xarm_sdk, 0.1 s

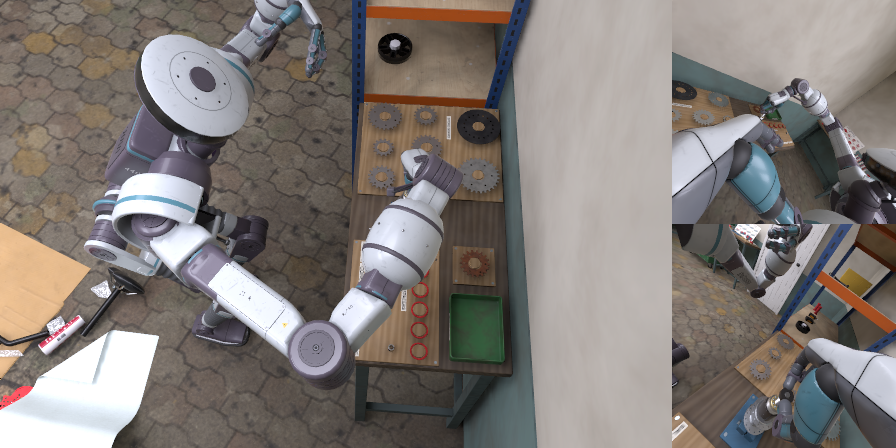R 641 34 969, 0 0 -100, -24 97 0, 7, tips 24 38 133, 27 75 135, 9 56 78. L 296 269 1151, -40 -86 -32, -92 35 20, 119, tips 21 14 152, 30 -130 154, 6 -130 154. Base. Camera 604 -826 2341, -9 47 -88, 99 14 -2
right.set_servo_cartesian([641.0, 34.1, 969.4, 179.8, -0.1, -166.3])
right.set_gripper_position(51)
right.move_thumb(24.2, 37.9, 133.2)
right.move_index(26.5, 75.1, 135.1)
right.move_middle(8.9, 55.8, 78.3)
left.set_servo_cartesian([295.7, 269.0, 1150.8, 148.3, -68.2, -81.2])
left.set_gripper_position(850)
left.move_thumb(21.4, 13.6, 151.9)
left.move_index(29.9, -129.7, 153.6)
left.move_middle(5.8, -130.2, 154.5)
base.move(0.0, 0.0, 0.0)

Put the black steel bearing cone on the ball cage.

right.set_servo_cartesian([641.0, 34.1, 955.4, 179.8, -0.1, -166.3])
right.set_gripper_position(0)
right.move_thumb(24.5, 45.3, 130.4)
right.move_index(27.6, 68.0, 132.0)
right.move_middle(8.9, 55.8, 78.2)
left.set_servo_cartesian([295.9, 269.1, 1150.7, 148.2, -68.2, -81.2])
left.move_thumb(21.3, 13.5, 151.9)
left.move_index(30.0, -129.6, 153.6)
left.move_middle(5.8, -130.1, 154.5)
